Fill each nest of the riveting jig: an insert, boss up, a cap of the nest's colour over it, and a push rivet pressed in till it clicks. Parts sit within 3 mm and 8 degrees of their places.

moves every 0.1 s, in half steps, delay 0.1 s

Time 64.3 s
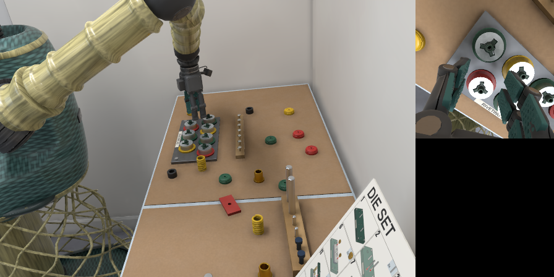C529 R468650572500600500532500405054e473532466

R477508598500510500500e499512597
R479514597502510499500e497516593
R479518593502508499500e495518589
R482522571502506499500e496520569
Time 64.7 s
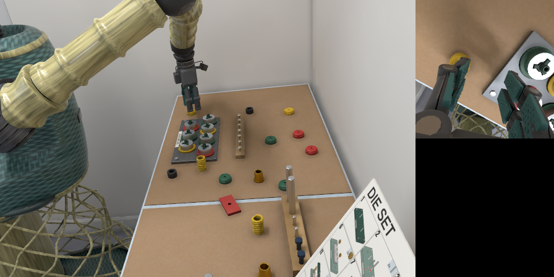C529 R464652591500600499525499403054e473535488

R488526544e498518546
R496516520e499510521
Re500502504
R500500500
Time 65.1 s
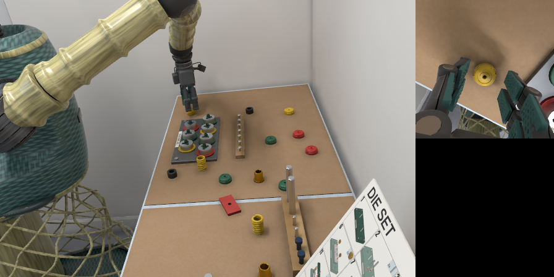C529 R461657602501600500522500402054e472539500

hold
hold
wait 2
R501500497
hold
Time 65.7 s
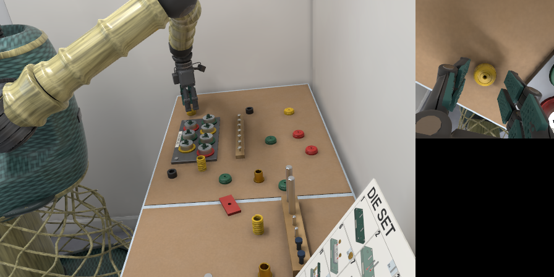C529 R461657602501600500522500403054e472539500

hold
hold
R498514501
R498526501
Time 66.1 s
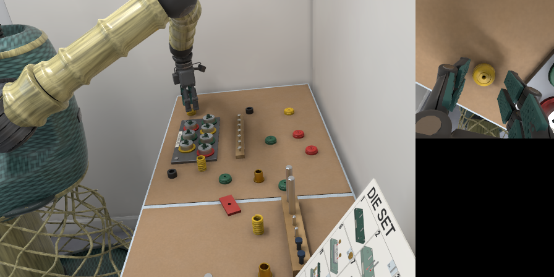C529 R461657602501600500522500403054e472538499

R498528501
R500522500
R500512500
R500502500500502500500
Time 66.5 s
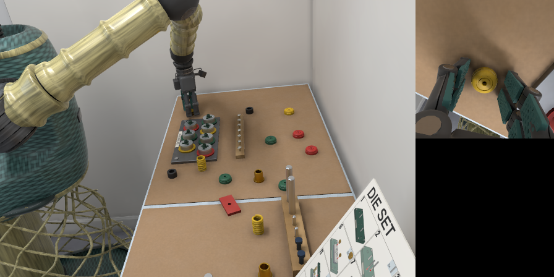C529 R461663602501600500522500403054e473541502

hold
R500500500500500500475
hold
hold
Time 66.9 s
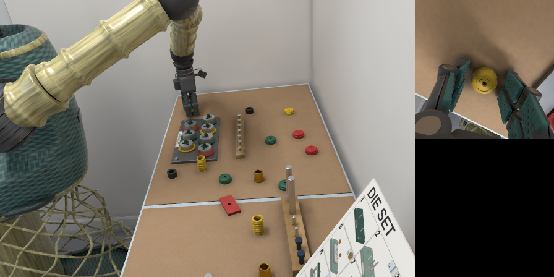C529 R461663602500600500522500402049e473541502

hold
R500498500
R500488500e503502492
R499476494e501492484
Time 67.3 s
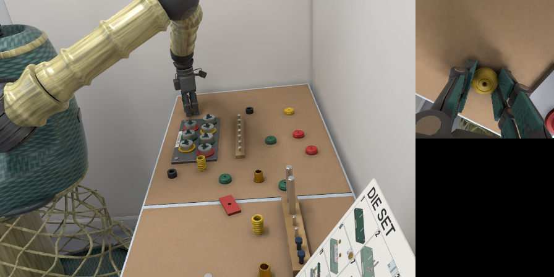C529 R461663602500600500522500402035e473541502

R500462469500504500500e497472462
R499452440500506500500e495458436
R498456414501508502500e494456416
R498466401499512503500e492458408
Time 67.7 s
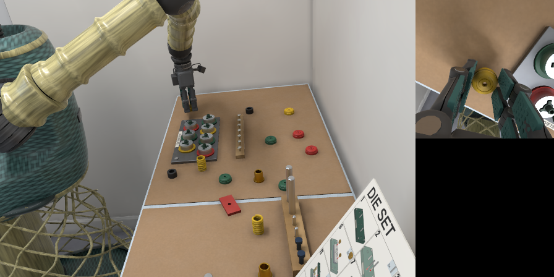C529 R461654593501600501519501402035e472535493

R498474396498512501500e491464404
R499478394498512501500e488468403
R499480394498514501500e486472400
R500484391498514501500e482476400
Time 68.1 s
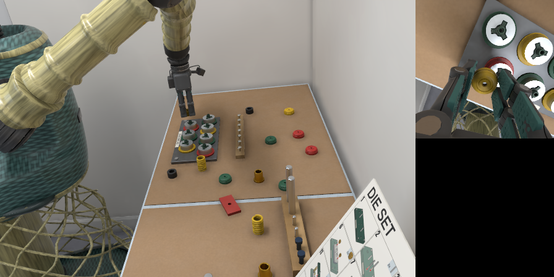C529 R461648570500600501509501400035e470527472

R500490391498512501500e479480399
R499494394498512501500e477486400
R499502394498512501500e477494404
R499512398497512499500e480500410
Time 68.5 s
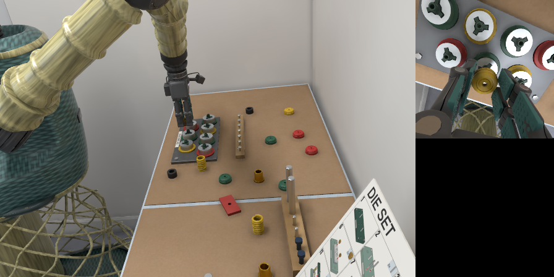C529 R460646546500600501499501400035e465522449

R499522425497508499500
R500530455498504501500
R500522482
R499508494
